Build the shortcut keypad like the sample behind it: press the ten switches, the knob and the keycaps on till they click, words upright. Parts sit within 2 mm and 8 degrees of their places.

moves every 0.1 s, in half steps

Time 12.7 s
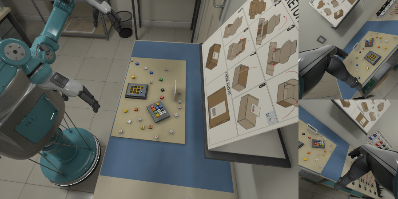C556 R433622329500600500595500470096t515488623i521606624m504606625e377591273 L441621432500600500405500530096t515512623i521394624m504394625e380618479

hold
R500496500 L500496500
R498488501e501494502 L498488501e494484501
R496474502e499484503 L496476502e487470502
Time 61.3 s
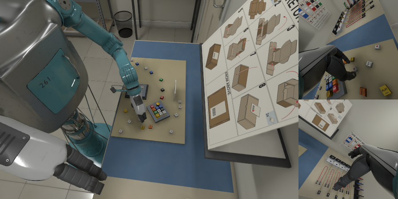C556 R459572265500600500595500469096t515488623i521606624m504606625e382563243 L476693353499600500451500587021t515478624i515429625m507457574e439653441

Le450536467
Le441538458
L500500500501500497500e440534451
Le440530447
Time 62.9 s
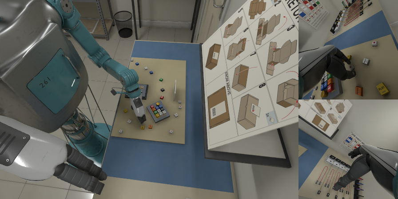C556 R459572265500600500595500469096t515488623i521606624m504606625e382563243 L476698354500600500452499588014t516474624i515433625m507457574e422663430

Lt500497500i500504500
Li500504500
Lt499497500i500504500
Li500504500
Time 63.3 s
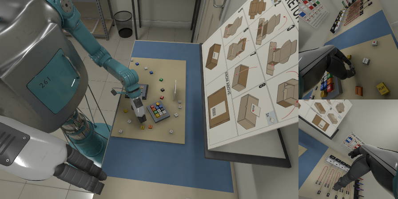C556 R459572265500600500595500469096t515488623i521606624m504606625e382563243 L476698354500600500452499588009t515471624i515438625m507457574e422663430

Lt500497500i501504500
Lt500497500i500504500
Lt500497500i500505500
Lt500497500i500505500
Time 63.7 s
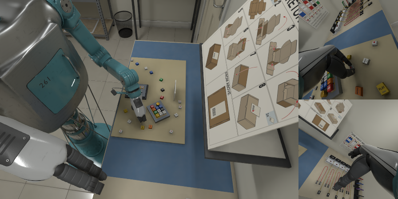C556 R459572265500600500595500469096t515488623i521606624m504606625e382563243 L476698354500600500452499588004t515469624i516442626m507457574e422663430

Lt500499500i500502499
Lt501495499i501506498m500500498
Lt501493498i501507497m500500497
Lt501491498i501508498m500500497
Lm500500497
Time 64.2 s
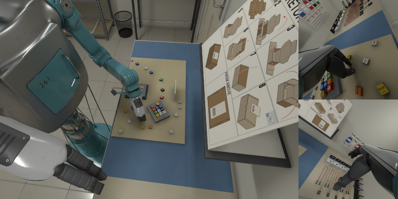C556 R459572265500600500595500469096t515488623i521606624m504606625e382563243 L476698354500600500452499588002t515468624i516444625m507457571e422663430

Lm500500497
Li501508497m500500497
L500502500m500500497
L498500501
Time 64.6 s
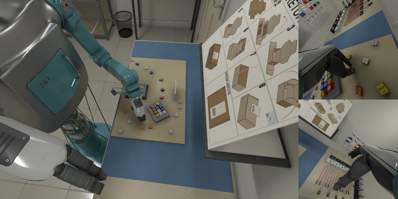C556 R459572265500600500595500469096t515488623i521606624m504606625e382563243 L476698354500600500452499588002t515467624i516444626m507456567e422663430

L498486510500504500500m500500497
L498472523500510500500
L497468557499524498500m500500497
L492474593500538500500
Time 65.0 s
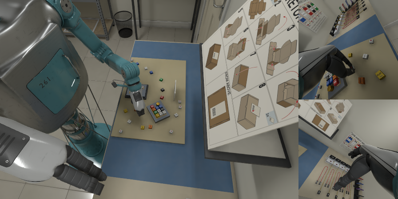C556 R459572265500600500595500469096t515488623i521606624m504606625e382563243 L475693362500600500463500593002t515468624i516444625m507456564e424661436

L488480615501546502500
L487484618499548503500m500499499
L490490610498546501500
L492496596500540500500
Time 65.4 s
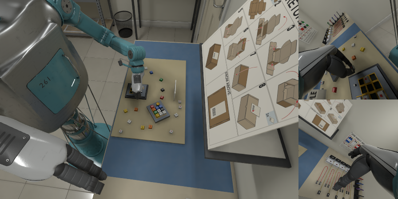C556 R459572265500600500595500469096t515488623i521606624m504606625e382563243 L473690385501600500496500600002t515468624i516445625m507455563e426653459

L493502572501530502500
L497504548501520502500
L498502523
hold
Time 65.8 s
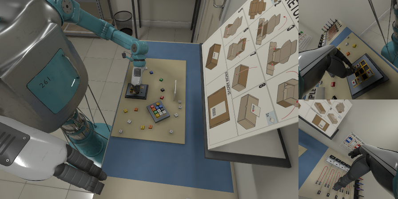C556 R459572265500600500595500469096t515488623i521606624m504606625e382563243 L472690394500600500508500600003t515468624i516445625m507455563e426648466

hold
hold
L501510497500498500500
L501518497500496500500
L501518497
